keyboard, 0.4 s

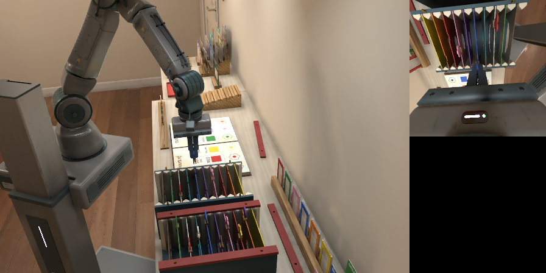R -67 640 958, 0 100 0, -99 0 -12, 2. Base. Camera 847, -3 52 85, 100 5 0

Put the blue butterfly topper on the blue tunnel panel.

> f21 s1 x2
